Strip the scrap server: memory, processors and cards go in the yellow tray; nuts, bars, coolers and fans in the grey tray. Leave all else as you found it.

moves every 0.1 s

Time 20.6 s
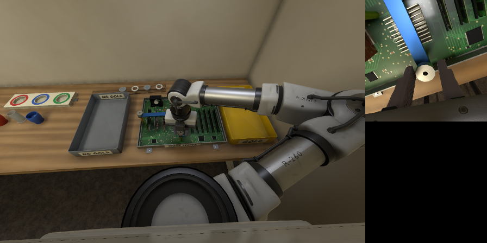C554 R498633327500600500598500479034e578554288 E498554

R499500500500560500500
R500500500500560500500
R500500500500560500500
R500500500500560500500
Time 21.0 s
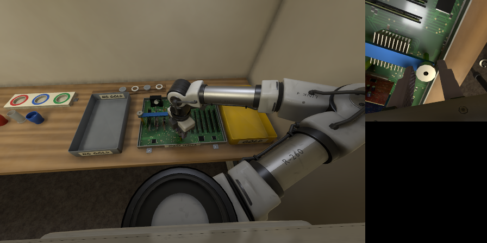C554 R498633327500600500551500414034e577550288 E498554

R500500500500560500500e497492500
R500500500500556500500
R500500500500537501500
R500500500500516500500
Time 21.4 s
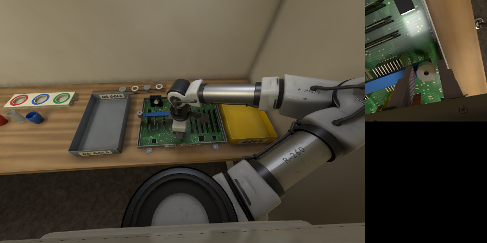C554 R498633327499600500490500401034e576547288 E498554

R500500500
R500500500500500500485
hold
hold
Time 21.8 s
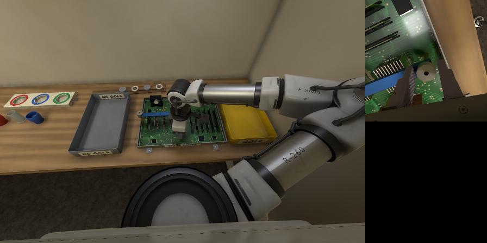C554 R498633327500600500489500401028e576546288 E498554

hold
hold
hold
hold
R500500500500500500504
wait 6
R500500500500477500500
R500500500500454500500
